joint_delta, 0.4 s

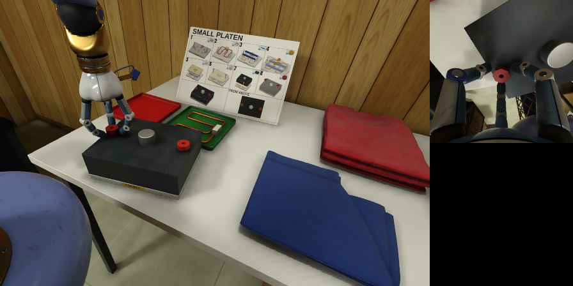R joints -18 30 4 120 -4 30 158, 428 144 101, 1 0 -100, -68 -73 -1, 40, tips 0 -28 146, 24 14 147, -24 14 147. Torso joints 578. Camera 109 -271 416, 74 30 -60, 42 -90 7

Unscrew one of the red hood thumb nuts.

R500500500500499500499489t500506500i495496500m506497500
